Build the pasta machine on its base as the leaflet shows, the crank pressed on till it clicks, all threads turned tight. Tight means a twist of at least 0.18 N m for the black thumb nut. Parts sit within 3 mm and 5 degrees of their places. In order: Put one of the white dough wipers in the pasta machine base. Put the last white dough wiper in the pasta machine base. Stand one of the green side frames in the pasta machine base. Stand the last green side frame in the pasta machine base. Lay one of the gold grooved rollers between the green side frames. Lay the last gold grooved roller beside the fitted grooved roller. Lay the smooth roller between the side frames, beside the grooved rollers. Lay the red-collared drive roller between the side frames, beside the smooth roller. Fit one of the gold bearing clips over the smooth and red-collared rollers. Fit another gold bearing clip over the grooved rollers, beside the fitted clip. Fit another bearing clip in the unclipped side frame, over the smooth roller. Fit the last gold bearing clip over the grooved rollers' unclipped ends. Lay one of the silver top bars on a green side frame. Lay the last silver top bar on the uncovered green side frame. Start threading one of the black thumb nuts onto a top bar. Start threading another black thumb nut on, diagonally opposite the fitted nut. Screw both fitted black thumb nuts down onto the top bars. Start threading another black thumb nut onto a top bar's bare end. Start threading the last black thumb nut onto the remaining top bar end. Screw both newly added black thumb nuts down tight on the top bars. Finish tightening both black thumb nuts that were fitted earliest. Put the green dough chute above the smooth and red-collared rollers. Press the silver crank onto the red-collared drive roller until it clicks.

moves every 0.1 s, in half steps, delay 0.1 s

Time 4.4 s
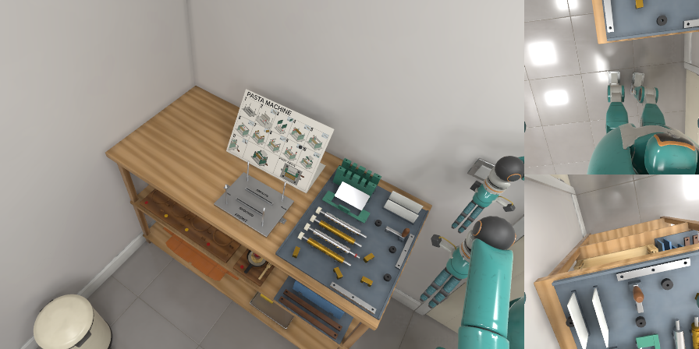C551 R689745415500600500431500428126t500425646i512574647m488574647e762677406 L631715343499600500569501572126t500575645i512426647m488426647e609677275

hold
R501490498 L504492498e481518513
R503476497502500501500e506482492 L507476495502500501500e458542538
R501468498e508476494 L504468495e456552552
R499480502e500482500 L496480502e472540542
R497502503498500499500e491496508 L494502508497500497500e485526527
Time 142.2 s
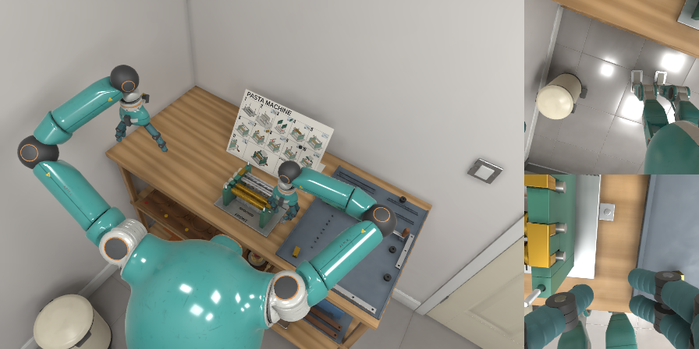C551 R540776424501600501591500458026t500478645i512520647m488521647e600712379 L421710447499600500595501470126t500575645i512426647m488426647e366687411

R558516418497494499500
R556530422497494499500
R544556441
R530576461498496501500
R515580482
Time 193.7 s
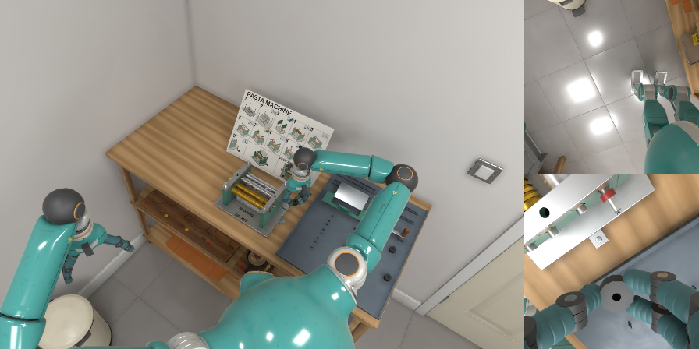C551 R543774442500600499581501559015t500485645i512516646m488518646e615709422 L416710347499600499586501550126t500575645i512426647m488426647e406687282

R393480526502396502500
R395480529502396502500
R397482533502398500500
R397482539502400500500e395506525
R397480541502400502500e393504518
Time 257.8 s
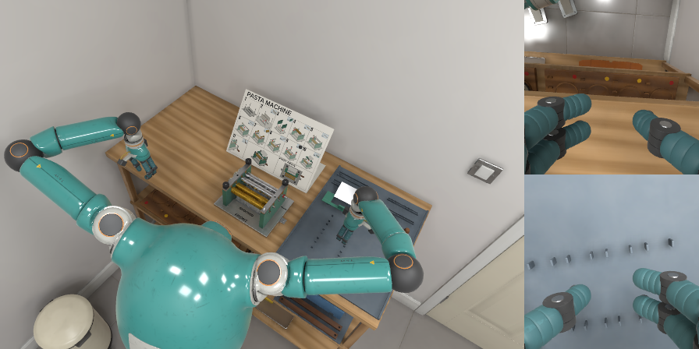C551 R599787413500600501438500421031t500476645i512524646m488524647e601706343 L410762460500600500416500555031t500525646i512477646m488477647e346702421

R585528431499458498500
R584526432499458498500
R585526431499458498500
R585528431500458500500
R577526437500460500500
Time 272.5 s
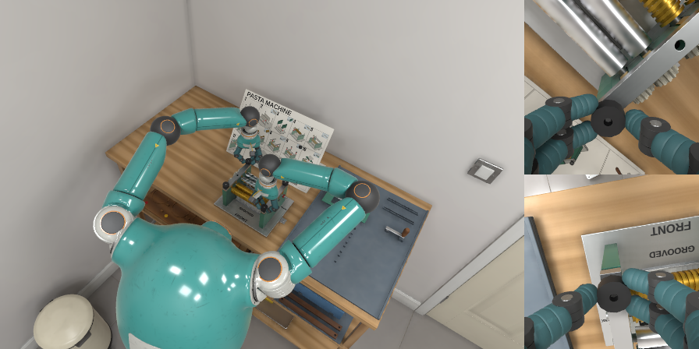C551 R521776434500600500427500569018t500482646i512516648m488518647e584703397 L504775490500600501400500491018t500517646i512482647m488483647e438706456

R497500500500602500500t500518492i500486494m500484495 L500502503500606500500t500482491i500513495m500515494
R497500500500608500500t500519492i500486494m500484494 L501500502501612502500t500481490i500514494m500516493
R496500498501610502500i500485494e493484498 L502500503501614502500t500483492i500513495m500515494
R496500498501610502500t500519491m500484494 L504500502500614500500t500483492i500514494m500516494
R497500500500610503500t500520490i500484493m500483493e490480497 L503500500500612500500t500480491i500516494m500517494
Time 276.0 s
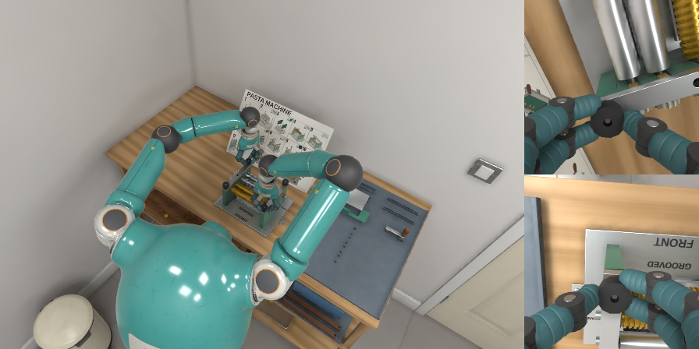C551 R521776434500600500411500545013t500484645i512514646m488516646e563672392 L504775489500600500418500443014t500515645i512484646m488484646e436720460

R498500501500490500500t500499500i500501500m500501500 L500500497499490498500t500501500i500499500m500499500
R500500503500454500500t500498500i500502500m500502500 L500500497499452498500t500502500i500498500m500498500
R500500503500414500500t500498500i500503500m500503500 L502502496500412500500t500503500i500497500m500497500
R502500503500396500500t500497500i500504500m500504500 L502502499500392500500t500504500i500496500m500497500
R501500504502392499500t500496500i500506500m500506500 L503500500500388500500t500505500i500494500m500497499
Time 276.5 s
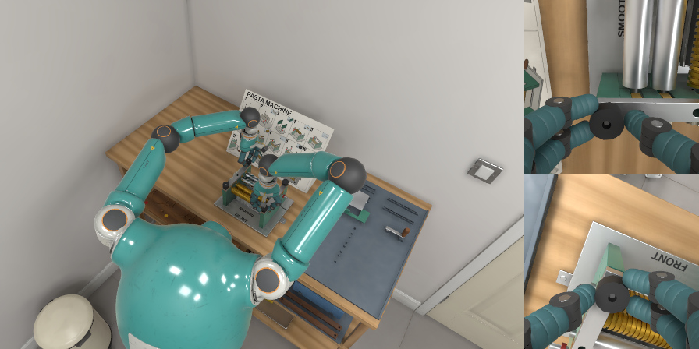C551 R521776435500600500400500504021t500480646i512517647m488518646e566675393 L505775489500600500449501414021t500519645i512481646m488480647e436719460

R500500503502390499500t500496500i500505500m500504500 L501500502498388501500m500497499
R498500501499390498500t500498500i500504500m500502500e518522507 L503500500500388500500i500498500m500499499
R498500501499390498500i500502500 L503500500500386500500m500499500
R497500502500390500500 L503498500499386498500t500501500
R498502501500390500500e518522504 L501500502499386498500
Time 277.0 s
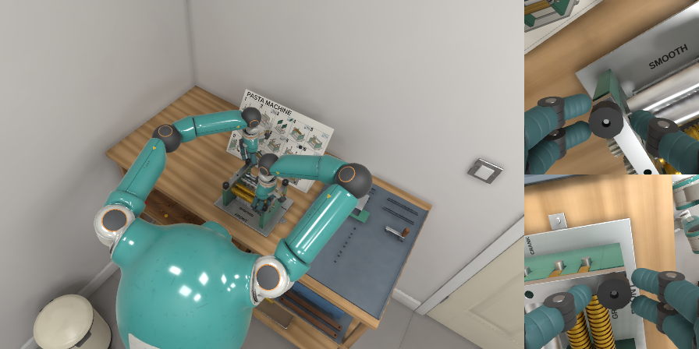C551 R521776435500600500452500412030t500476646i512523647m488523646e573684395 L506775489500600500557500418029t500523645i512477646m488477646e437718459

R498500501500390500500 L501500504500386500500e505488496
R497500500500390500500 L501500504500386500500m500501500
R497498500502390499500 L502498503500386500500
R498502497500390500500 L501504502500388500500
R496500498500390500500e508516504 L500500503500388500500
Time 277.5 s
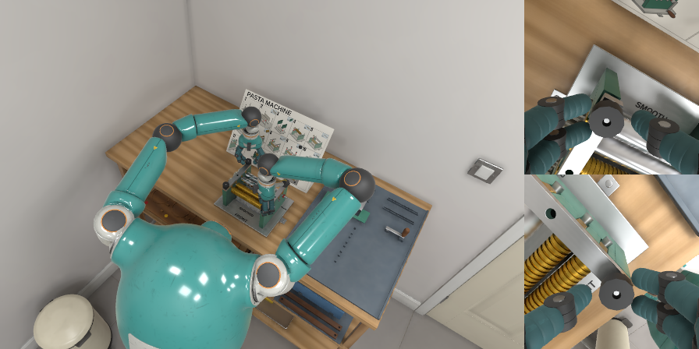C551 R520776435500600500540500409030t500476646i512523647m488523646e576688396 L506776490500600500600500498029t500524645i512477646m488478646e438716459

R497500500500390500500 L498498504500388500500
R498500497502390499500 L497498502500386500500
R500502497502390499500e510518503 L498502501499386498500
R500500497500392500500 L497500502499386498500
R500500497499390498500 L497500502500386500500
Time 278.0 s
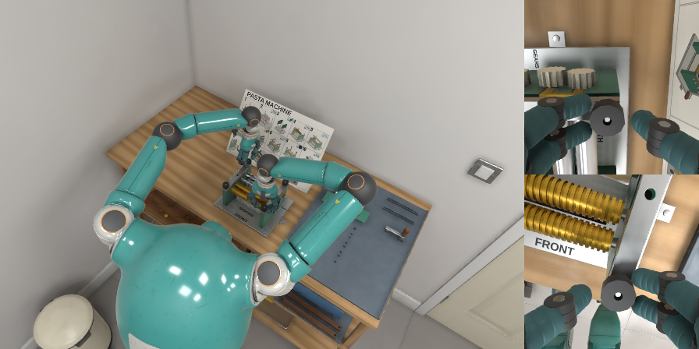C551 R520776435500600500600500496030t500476646i512523647m488523646e580694397 L505775490500600500543500590029t500524645i512477646m488478646e438714458

R500500497500390500500e508516501 L497498500500388500500
R500500497500390500500 L499500498500386500500
R502500496500390500500e507512500 L497500500497386500500
R503502498502390499500 L497500500499388498500e502484496
R502500499502388499500 L497500500500386500500
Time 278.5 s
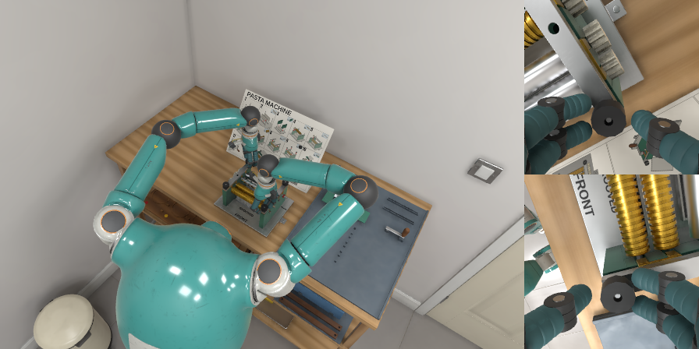C551 R520776434500600500556500583030t500476646i512523647m488523646e582698397 L505776490500600500444500583029t500524645i512477646m488478646e438711458

R502498499500390500500 L498498497500386500500
R504502499499392498500e507516502 L498504497498388501500
R504500502499390498500 L499500498499386498500
R503500500500388500500 L500498497500394500500
R503500500500390500500e507514500 L499498498500434500500
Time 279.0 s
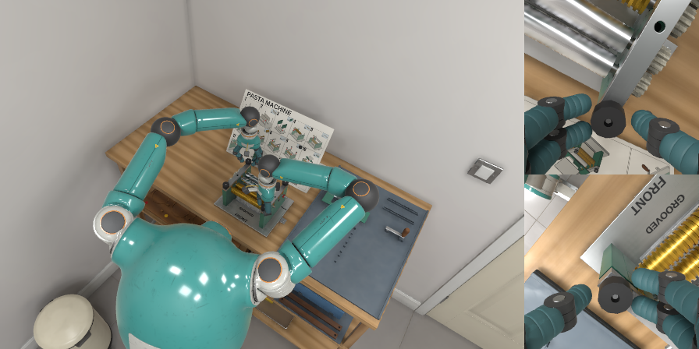C551 R521776434500600500469500595030t500476646i512523647m488523646e583701397 L504775490500600500400500504029t500524645i512477646m488478646e438708457

R503500500502396499500 L502500499500474500500
R501500502502434499500
R500500503500476500500 L500500500
hold
hold
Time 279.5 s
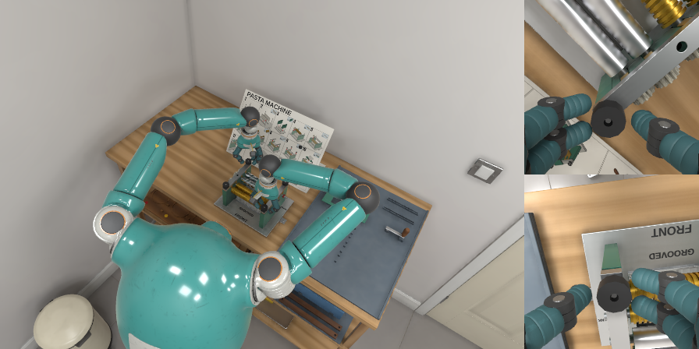C551 R521776434500600500421500561030t500476646i512523647m488523646e585704397 L504775490500600500401500483029t500524645i512477646m488478646e438707456

R502500499t500504500i500496500m500496500 L500500500500502500500t500496500i500504500m500503500
R502500499500502500500t500505500i500495500m500495500 Lm500504500
R502500499500504500500t500505500i500495500 L500500500500502500500t500496500i500504500
R500500500500510500500t500505500i500495500m500495500 L500500500500510500500t500496500i500504500m500504500
R499500498500544500500t500505500i500498500m500495500e494488499 L498500501500546500500t500496500i500504500m500504500
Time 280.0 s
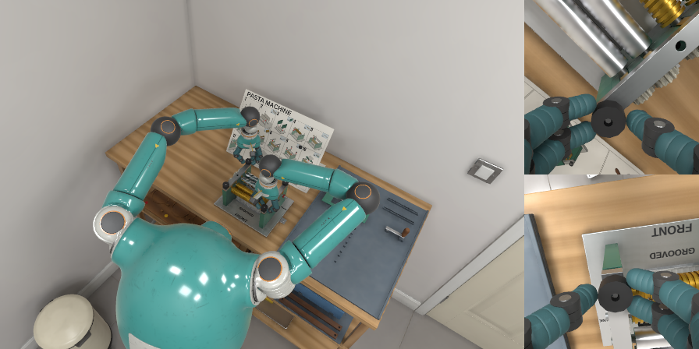C551 R521776434500600500423500564020t500482646i512519647m488518647e585704397 L504775489500600500401500487020t500519645i512481646m488482646e438707456

R499500498500582500500t500504499i500496499m500497499 L500500503500586500500t500496500i500501500m500504500
R497500500500604500500t500514494i500489496m500489496 L500500503500606500500t500496498i500504498m500503499
R497500500498608501500t500523488i500482492m500482492e493486500 L501502502500612500500t500487494i500511495m500509496
R497500500500610503500t500525486i500480491m500480491 L501500502501614502500t500483492i500515494m500512495
R497500500501610502500t500525487i500480492m500479491 L503498500501612502500
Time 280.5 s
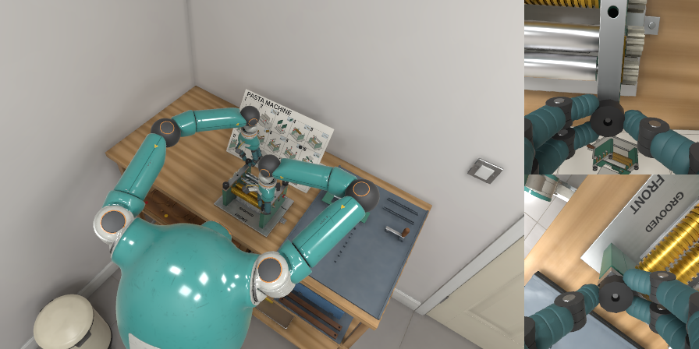C551 R521776434500600500491500600016t500484645i512516646m488517646e584701397 L505775490500600500423500563015t500516644i512483646m488484646e438710457

R497498500500610500500e490482500 L503500500500614500500i500514495m500513495
R496498501500610500500t500522489i500482493m500481492 L503500500500614500500t500482492i500515495m500514495
R497498502500610500500t500517492i500486495m500485494e490482500 L502498499500614500500
R497498502498610501500 L502500499500614500500t500481491i500515494m500514494
R497498502498610501500e492482499 L502500499500614500500i500516494
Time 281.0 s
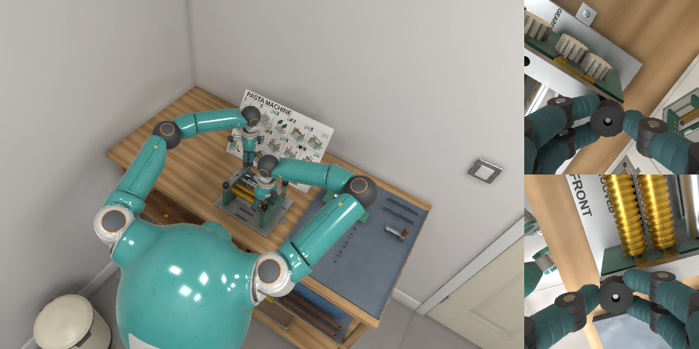C551 R520776434500600500580500560016t500484645i512516646m488517646e582697397 L505775490500600500516500599014t500515644i512484646m488485646e438713458

R498498501501610502500 L502500499502614499500m500515494
R498500501501610502500t500519492i500485495m500483494e489478496 L503500498502612499500t500480490
R500500503500612500500t500521490i500483493m500481493 L503500498500614500500i500517493
R500498503498610501500t500523488i500481492m500479491 L500500497500614500500t500479489m500516493
R500498503498610501500t500524488i500480492m500478491 L500500497502614499500t500478489i500518493m500517493
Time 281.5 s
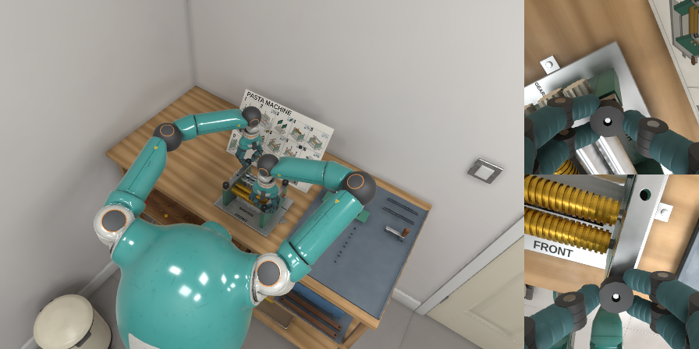C551 R520776435500600500589500455016t500484645i512517646m488517646e579692396 L506775490500600500597500526014t500515644i512484646m488485646e438716459

R500500503501610502500e489480496 L500500497502614499500i500518492
R500500503501610502500 L500500497500614500500
R501498502500610500500 L500500497500614500500
R501498502500610500500e488480497 L500500497500614500500
R500500500501612502500 L499500498500614500500
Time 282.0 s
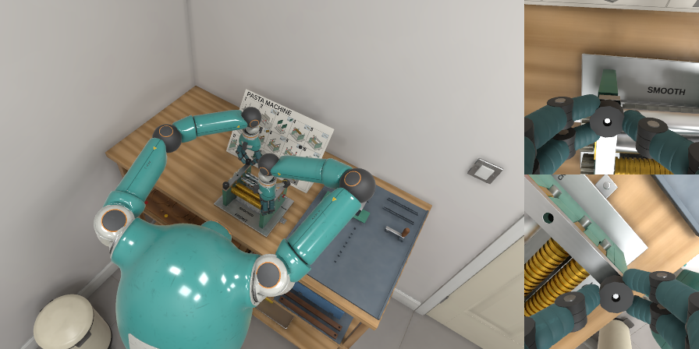C551 R521776435500600500519499402015t500484645i512516646m488517646e576688396 L506776489500600500578500437013t500515644i512484646m488485646e437717459

R500500500501612502500e485476494 L498500497500614500500
R500498500501610502500 L499500498500614500500
R500498500500610500500 L499500498499614498500
R500500500500610500500 L499500498499614498500
R500500500501610502500e478472494 L499500498500614500500
